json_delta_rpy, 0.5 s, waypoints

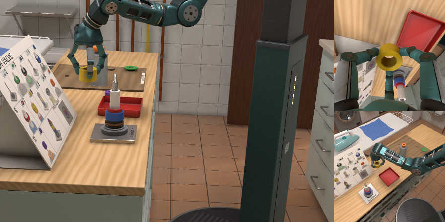R 413 351 145, 0 0 -100, -98 -21 0, 50, tips 0 -33 152, 29 17 152, -29 17 152. Base. Camera -610 1795 618, 43 -84 -32, -88 -46 4

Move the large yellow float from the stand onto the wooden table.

{"arm": {"position": {"x": 77.0, "y": -49.9, "z": -75.0}, "rotation": {"roll": -0.1, "pitch": 0.0, "yaw": -10.9}, "grip": 0.24, "thumb": {"thumb_x": 0.0, "thumb_y": 6.5, "thumb_z": -1.9}, "index": {"index_x": -9.3, "index_y": -5.6, "index_z": -3.1}, "middle": {"middle_x": 9.1, "middle_y": -5.5, "middle_z": -3.1}}}
